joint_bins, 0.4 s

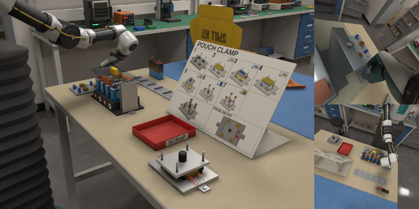R joints 50 -11 38 29 -96 -101, 533 -31 28, 0 0 -100, -36 93 0, 2, tips 15 34 125, 16 59 126, 6 43 74, -10 40 66, -21 39 59. Torso joints 416. Base. Camera -288 -1196 514, 64 66 -40, 71 -70 -1

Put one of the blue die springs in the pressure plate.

125 127 142 128 119 133 0 129 134 126 128 123 126 128 128 126 128 129 126 129 128 125 128 128 128 128
